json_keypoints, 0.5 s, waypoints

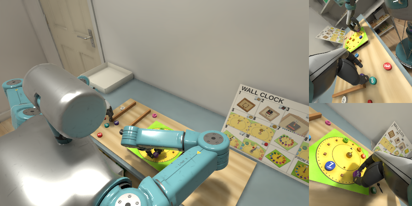R 401 -49 71, 1 1 -100, 95 -30 1, 10, tips 15 29 124, 16 64 125, 6 45 63. L 409 297 83, 1 -1 -100, -27 96 -1, 19, tips 15 -23 124, 15 -71 126, 7 -43 74. Base. Camera -8 -421 801, 58 52 -62, 64 -77 -4
{"right": {"points": [399.5, -50.0, 191.1, 386.3, -44.6, 71.0, 415.4, -53.8, 71.3], "thumb": [15.2, 28.9, 124.0], "index": [15.6, 64.2, 124.9], "middle": [6.3, 44.5, 63.0]}, "left": {"points": [408.0, 297.2, 203.4, 403.8, 315.2, 83.3, 414.0, 278.0, 83.6], "thumb": [15.3, -23.4, 124.4], "index": [15.2, -70.7, 125.7], "middle": [6.6, -43.2, 73.8]}, "base": [0.0, 0.0, 0.000]}

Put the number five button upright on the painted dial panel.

{"right": {"points": [398.4, -49.2, 189.1, 389.2, -46.3, 69.1, 408.2, -52.5, 69.2], "thumb": [16.1, 41.7, 120.6], "index": [17.1, 53.5, 121.7], "middle": [6.3, 44.6, 63.0]}, "left": {"points": [408.3, 313.6, 200.7, 403.8, 332.5, 80.7, 414.1, 294.9, 80.7], "thumb": [15.1, -23.5, 124.3], "index": [15.6, -71.2, 126.1], "middle": [6.6, -43.3, 74.0]}}
